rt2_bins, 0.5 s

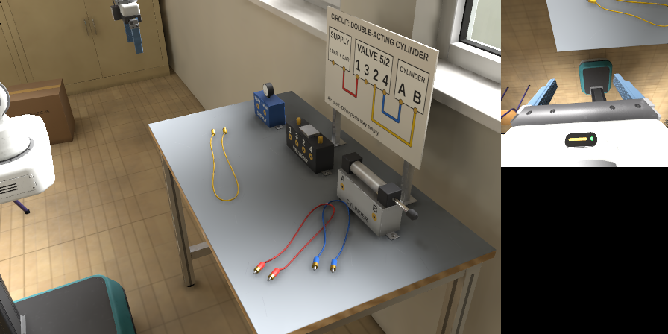R 482 120 338, 0 0 -100, 0 -100 0, 110. Base. Camera 270 -1287 765, 31 78 -54, 91 -40 -6

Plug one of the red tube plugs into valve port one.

0 128 128 128 128 128 128 0 130 128 121
